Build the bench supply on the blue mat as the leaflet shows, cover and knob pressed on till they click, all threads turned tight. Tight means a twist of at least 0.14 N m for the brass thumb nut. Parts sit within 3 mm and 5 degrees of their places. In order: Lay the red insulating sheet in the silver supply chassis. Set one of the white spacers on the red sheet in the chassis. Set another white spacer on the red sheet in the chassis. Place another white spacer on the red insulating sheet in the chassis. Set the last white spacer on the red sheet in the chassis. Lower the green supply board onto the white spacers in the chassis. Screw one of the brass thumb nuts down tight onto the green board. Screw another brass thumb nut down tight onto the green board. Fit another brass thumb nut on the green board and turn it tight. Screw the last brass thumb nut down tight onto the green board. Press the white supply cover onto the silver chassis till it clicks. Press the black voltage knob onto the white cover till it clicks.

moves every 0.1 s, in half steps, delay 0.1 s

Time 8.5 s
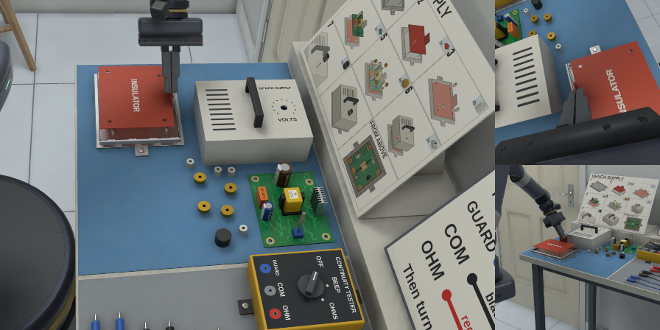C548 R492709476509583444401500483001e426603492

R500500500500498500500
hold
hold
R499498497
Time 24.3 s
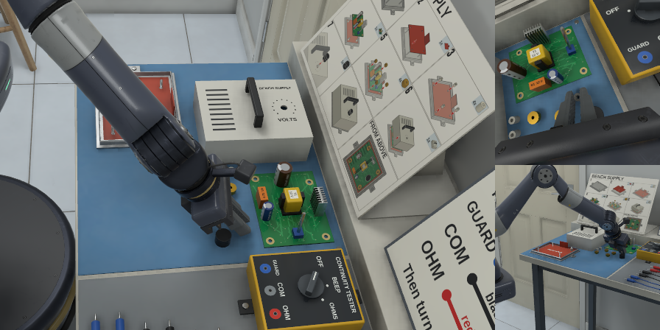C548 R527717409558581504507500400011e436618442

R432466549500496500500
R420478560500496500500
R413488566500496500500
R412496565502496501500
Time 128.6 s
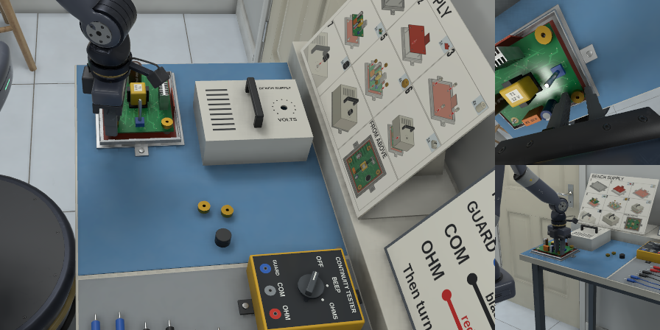C548 R468716456500600501514501401027e412595470

R498498499500384500500
R500500500500380500500
R500500500500380500500
R498500499500382500500
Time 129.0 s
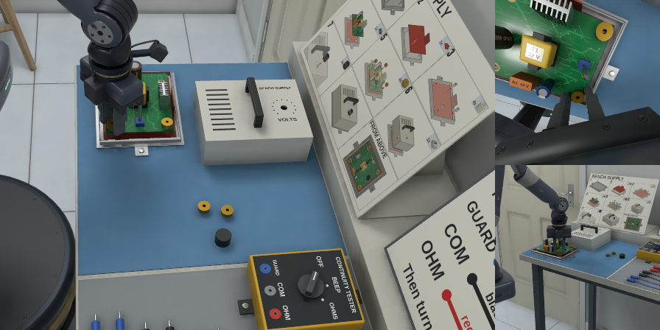C548 R468716457499600500579501439027e412595470

R498498499500380500500
R498498499502380501500
R498500499502380501500
R499500497500382500500
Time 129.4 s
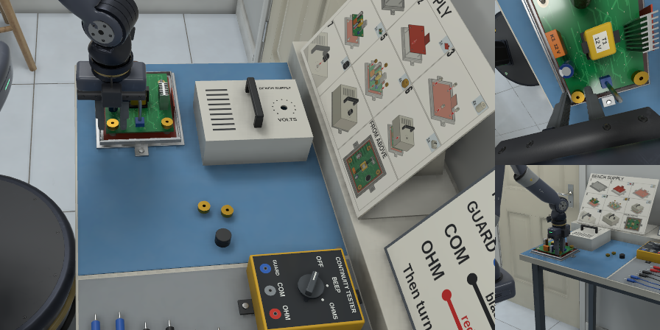C548 R468716456499600500597501524027e412595470

R500500500500382500500
R500498500500380500500
R498500499500380500500
R498500499500382500500
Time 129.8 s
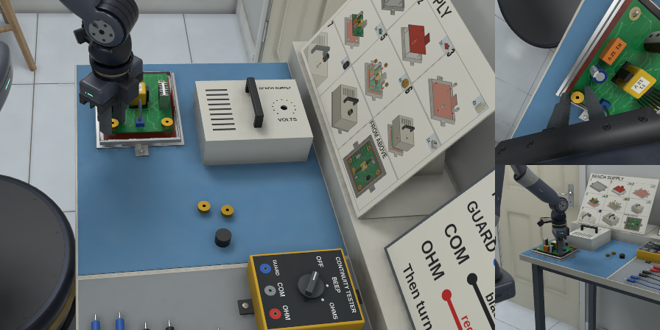C548 R468716456499600499542501591027e412595470

R500500500500380500500
R501498498500378500500
R499498497500380500500
R498500499500382500500
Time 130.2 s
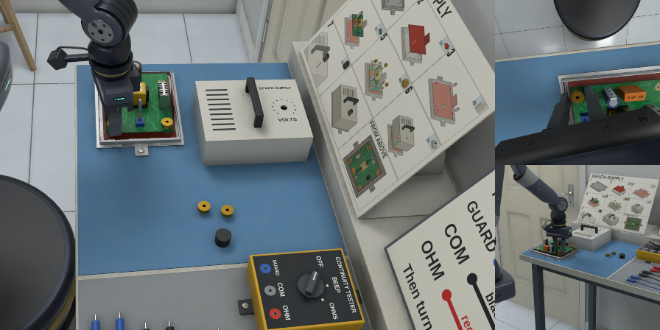C548 R468716456500600499446501584027e411595470

R498500499499380502500
R500500500499382502500
R500498500500378500500
R498498499500380500500
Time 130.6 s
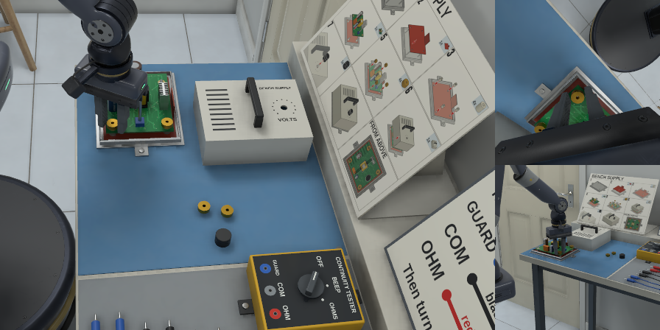C548 R468716456500600499402500520027e412595470

R498500499500382500500
R500500500502380501500
R500500500502380501500
R498498499500390500474
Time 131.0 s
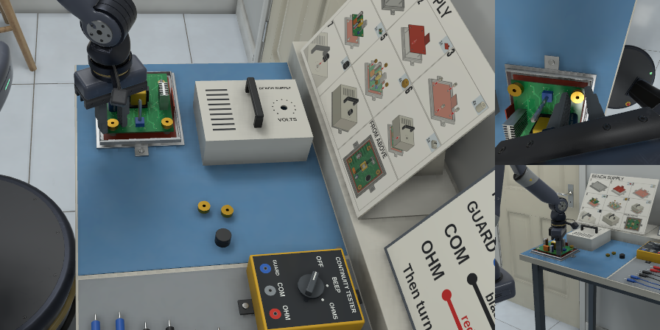C548 R468716456500600500423500436027e412595470

R498498499500432500500
R500500500500476500500
hold
hold
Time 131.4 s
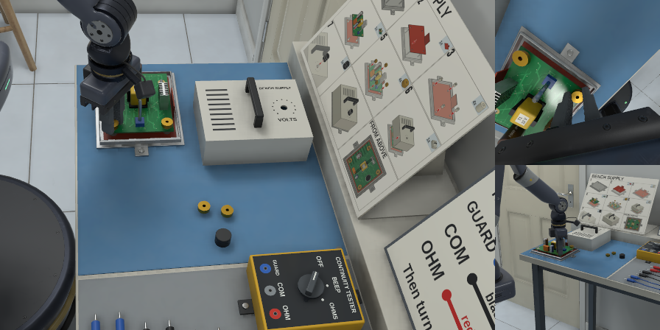C548 R468716456500600500456500410019e412595470

hold
R498500499501550498500
R498500499501600498500
R498500499500618500500
R498500499500620500500
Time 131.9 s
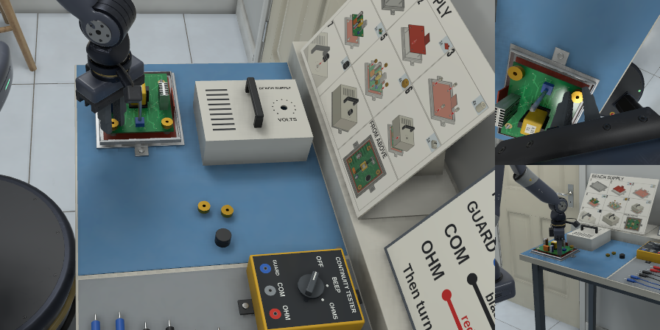C548 R468716456500600500427500432019e411595470

R498500499500620500500
R498500499500618500500
R498500499500620500500
R498500499500620500500
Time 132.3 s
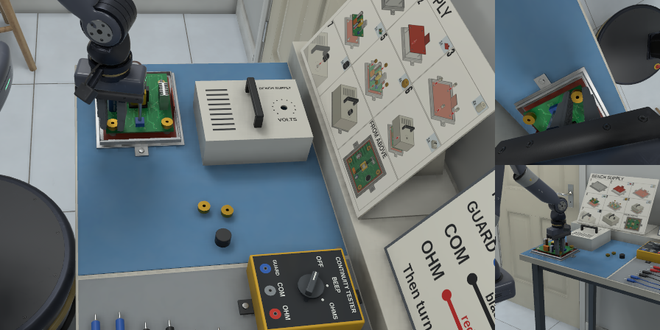C548 R468716456500600499401500515019e411595470

R498500499500618500500
R498500499500618500500
R498500499500620500500
R498500499500620500500
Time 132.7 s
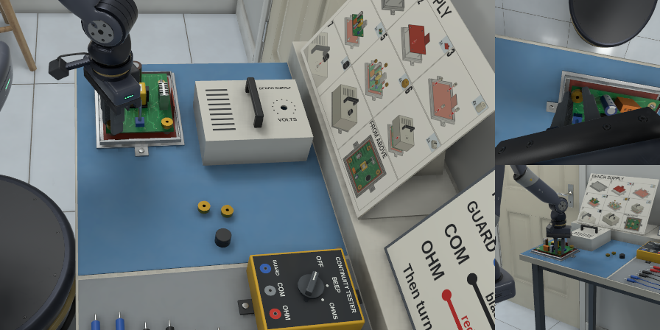C548 R468716456499600499450500586019e412595470

R498498499500618500500
R498498499500620500500
R498498499500618500500
R498498499500620500500
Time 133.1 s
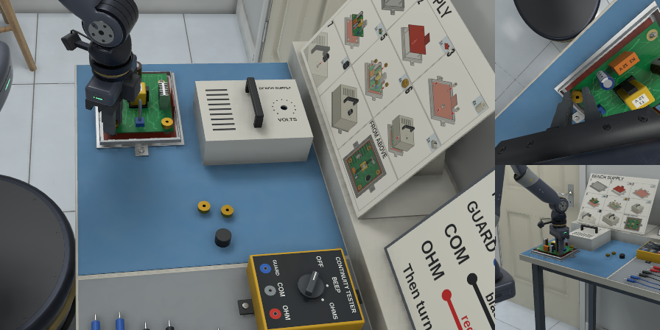C548 R468716456499600500537501593019e412595470

R498498499500620500500
R498498499500618500500
R498498499500618500500
R498498499500620500500
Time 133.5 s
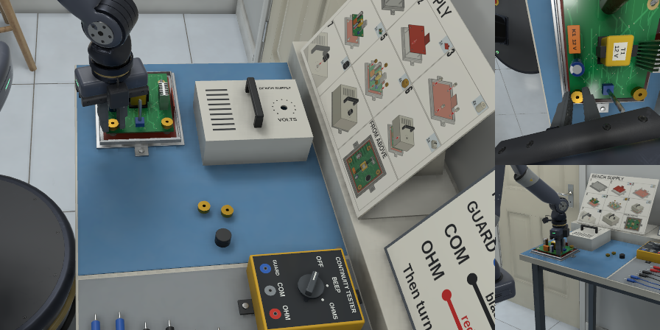C548 R468716456499600500595501530019e412595470

R498498499500620500500
R498498499500620500500
R498498499500618500500
R498498499500620500500
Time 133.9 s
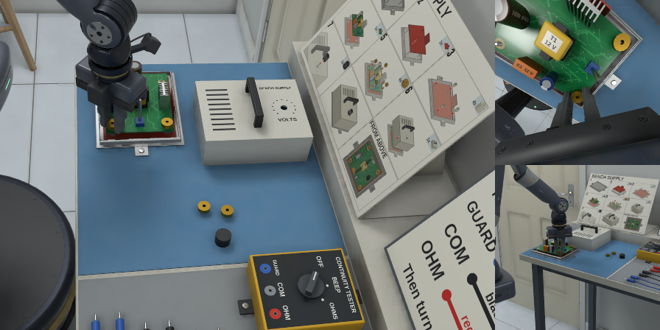C548 R468716456500600501583500444019e412595470

R498498499500622500500
R500498500500610500510
R500498500500570500508
R498498499500524500500
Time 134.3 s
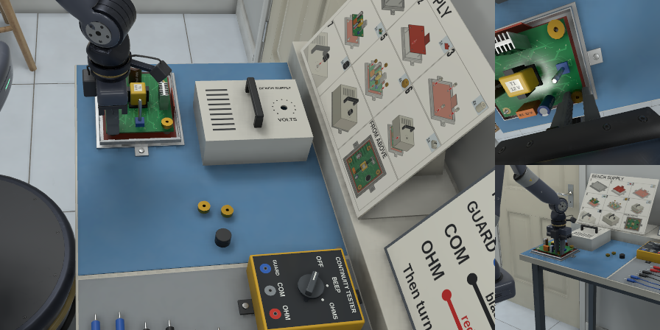C548 R468716456500600500503500400026e411595470

hold
R498500499500492500500
R500500500500450500500
R500500500500406500500
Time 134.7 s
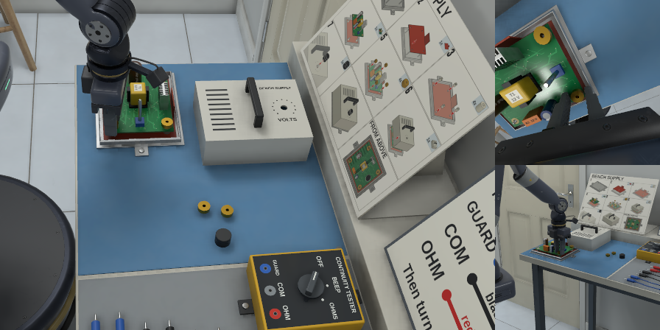C548 R468716456500600500501500400027e411595470

R500500500500386500500
R498498499500380500500
R498498499500380500500
R498500499500380500500
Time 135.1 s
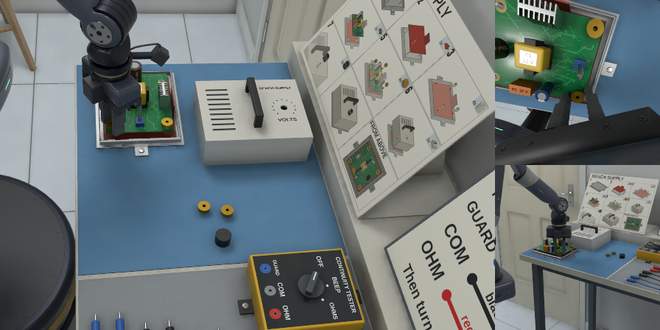C548 R468716456500600500572500430027e412595470

R498500499499380502500
R498500499499382502500
R500500500502380501500
R500498500502380501500
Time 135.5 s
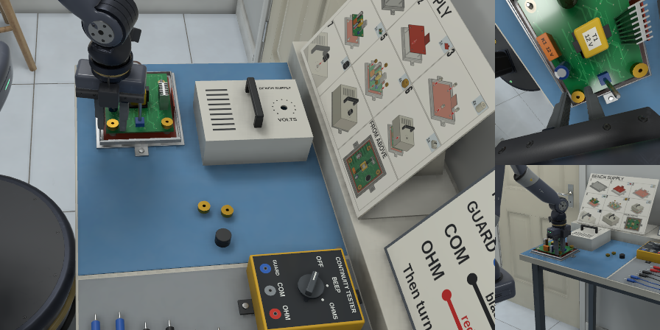C548 R468716456499600499599501512027e412595470

R498498499500382500500
R498500499500380500500
R499500497500382500500
R501500498500382500500
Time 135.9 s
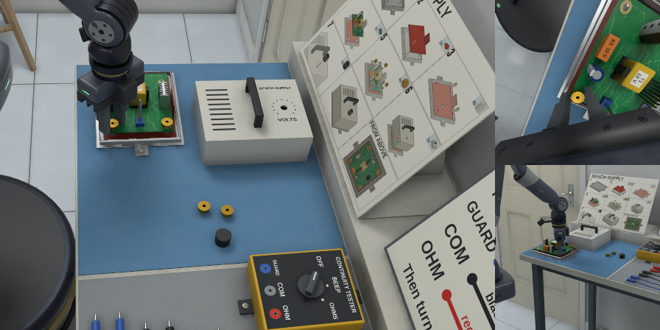C548 R468716456499600499552501586027e412595470

R500498500500378500500
R498498499500380500500
R498500499500380500500
R498500499500380500500
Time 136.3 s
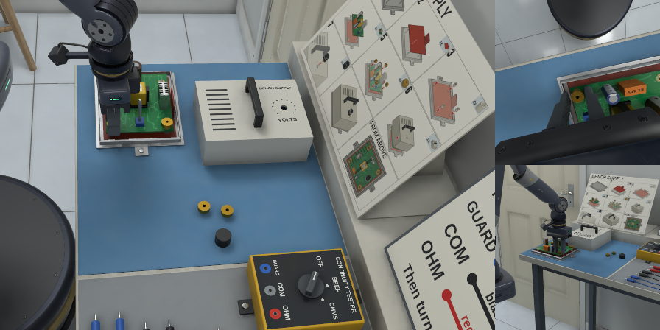C548 R468716456500600499466501594027e412595470

R500500500500382500500
R500498500500380500500
R500498500499380502500
R498498499500382500500
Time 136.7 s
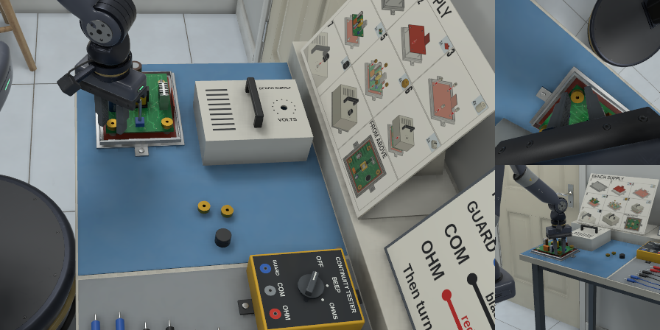C548 R468716456500600499405501531027e411595470

R498500499500380500500
R498500499500380500500
R500500500500378500500
R500500500500388500474
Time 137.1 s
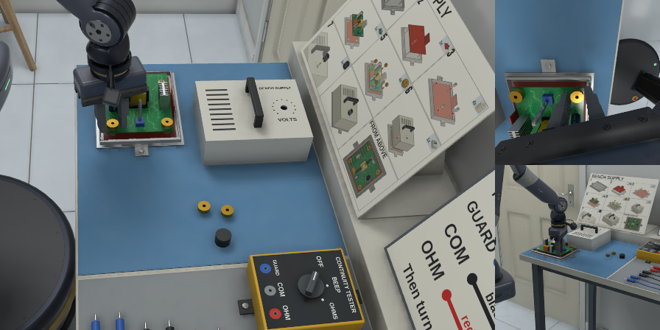C548 R468716456500600499416500446027e411595470

R500500500500432500500
R500498500500476500500
hold
hold
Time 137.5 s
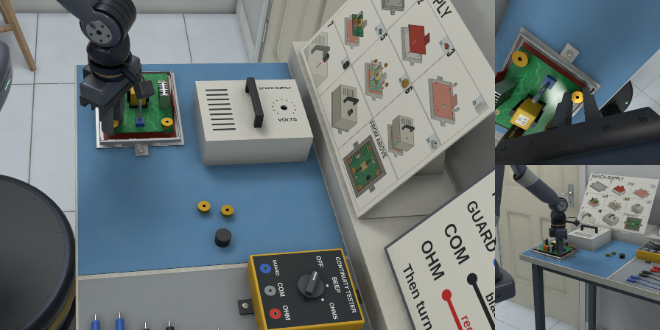C548 R468716456500600500456500410019e411595470

hold
R498498499500550500500
R498498499500600500500
R498498499500618500500
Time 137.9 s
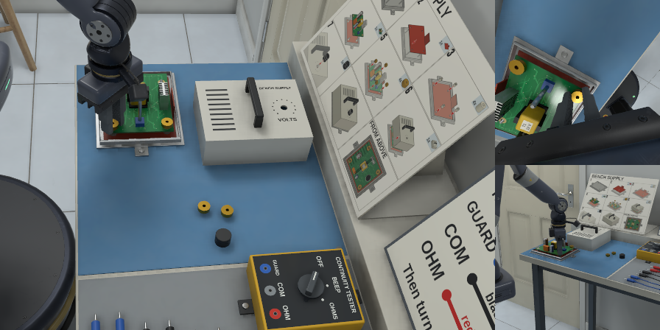C548 R468716456500600499435500424019e411595470

R498498499500618500500
R498498499500620500500
R498498499500620500500
R498498499500622500500
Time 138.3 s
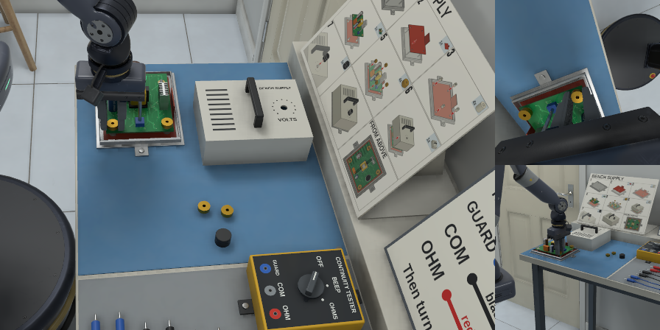C548 R468716456500600499400500504019e412595470

R498498499500620500500
R498498499500618500500
R498498499498620499500
R498498499498622499500
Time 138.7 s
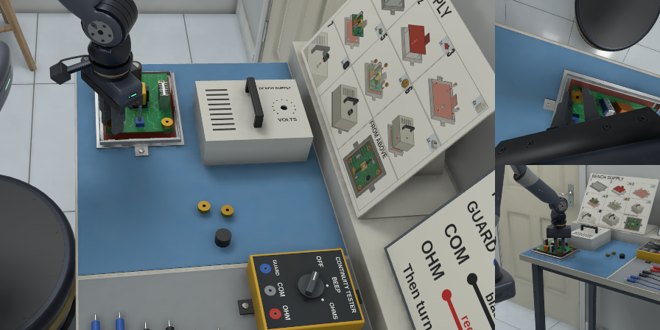C548 R468716456499600499441500580019e412595470

R498498499500618500500
R498498499500620500500
R498498499500622500500
R498498499500620500500
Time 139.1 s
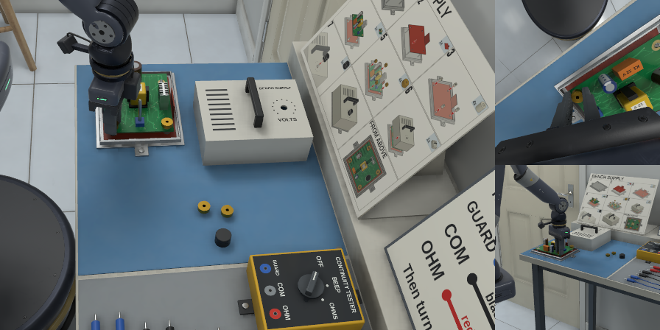C548 R468716456499600499525501597019e412595470

R498498499500622500500
R498498499500620500500
R498498499498620499500
R498498499498622499500
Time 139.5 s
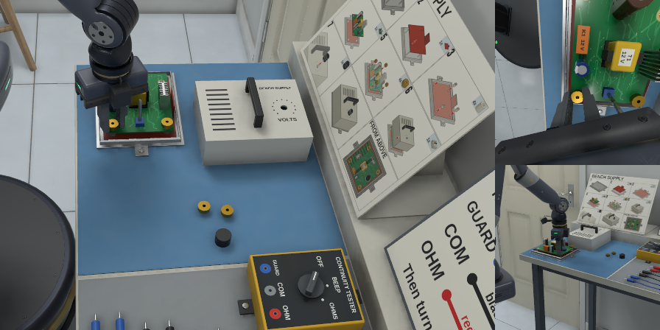C548 R468716456499600500595501530019e412595470

R498500499500484500500
hold
hold
hold
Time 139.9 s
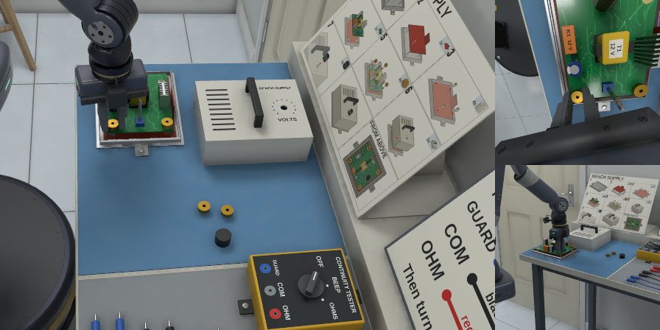C548 R468716456499600500593501536019e412595470

hold
R498500499500542500500
R498500499500578500500
R498500499500562500500
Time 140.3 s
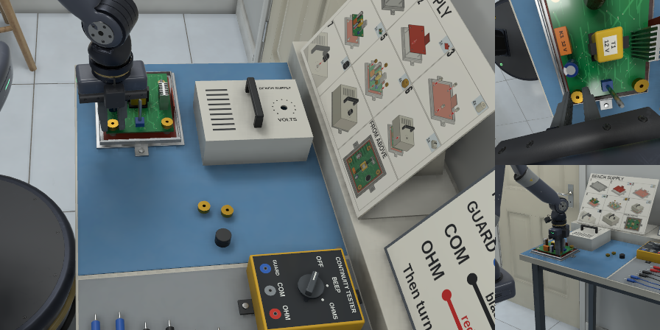C548 R468716456499600500600501509019e412595470

hold
hold
hold
R498498499500502500510
R498498499500502500509
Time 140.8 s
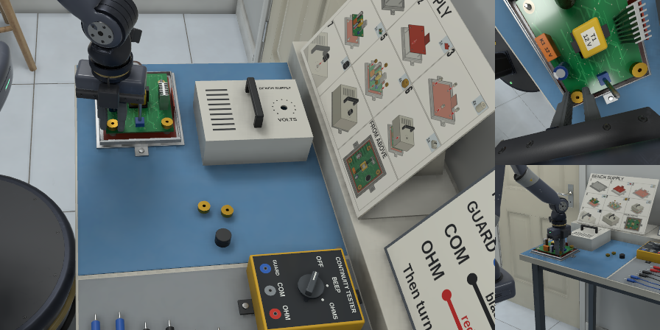C548 R468716456499600500600501500019e412595470

hold
hold
R500500500
hold
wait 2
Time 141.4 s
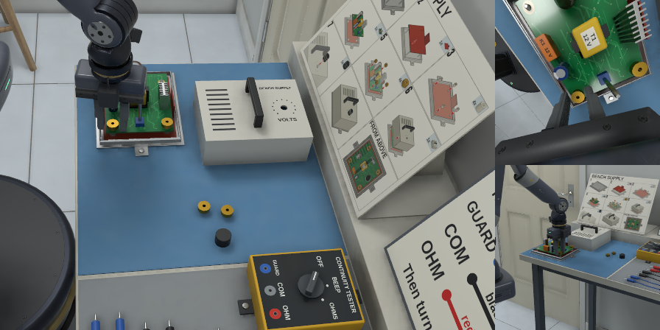C548 R468716456499600500600501499028e412595470

R504482495500492500500
R511466487500482500500
R528466472502464501500
R545480459502448501500
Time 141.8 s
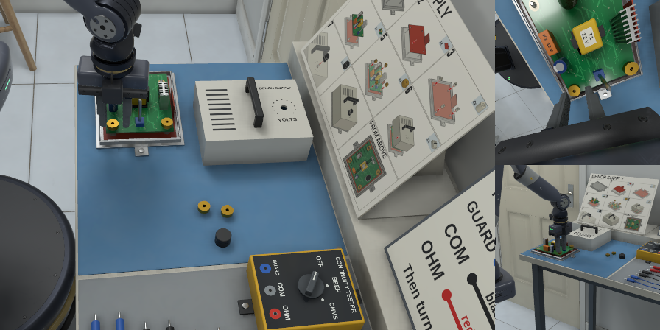C548 R470712454499600500600501509028e410594470

R551492455500430500500
R552496451501416498500
R556498448501410498500
R560500443501410498503
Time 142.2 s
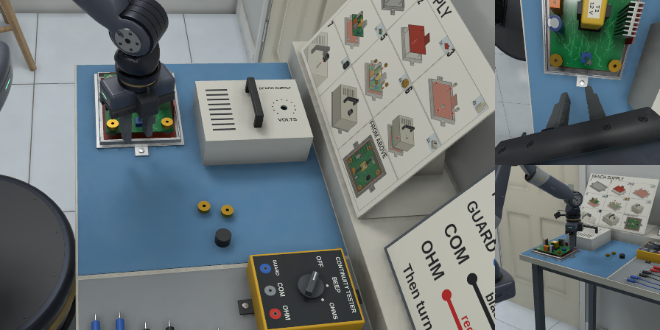C548 R481710444499600501580500560028e417598466

R562502442499412497500
R562502442499412497500
R562502444498410499500
R558502447500410500500
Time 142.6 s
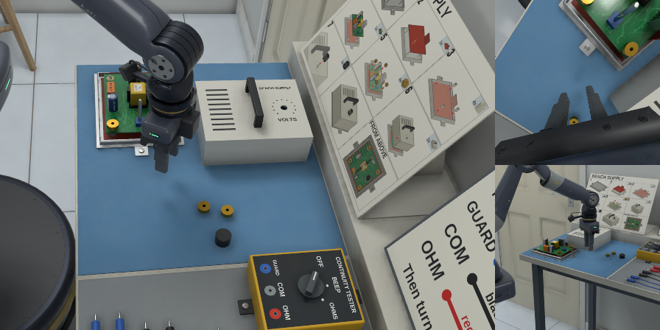C548 R495710432499600500526500597031e427605459

R555504450501414498500
R549508454499422497500
R543512460499436497500
R533514468501452498500
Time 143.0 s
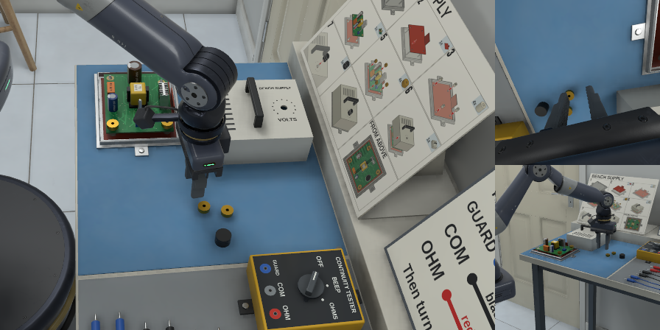C548 R507712421499600500465500594031e437614453

R518510481500476500500
R505504493498492499500
hold
hold
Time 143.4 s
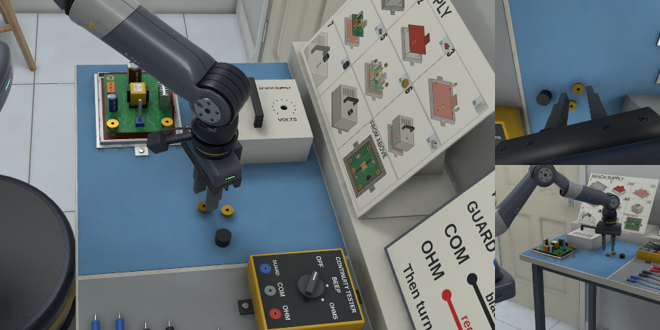C548 R510714418499600500450500587031e441619450

hold
hold
R499514502
R499530502
R499534502501500498500
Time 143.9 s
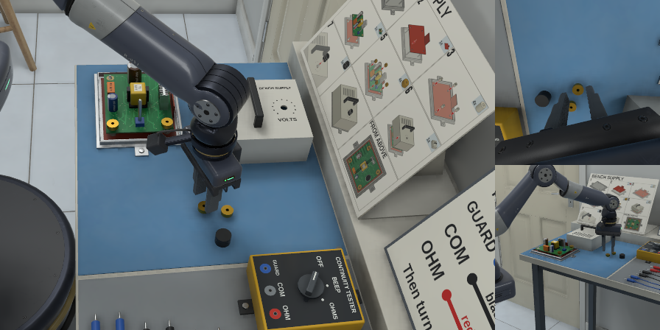C548 R511716418500600500451500587031e441619450

R499526502
R497512501
hold
hold
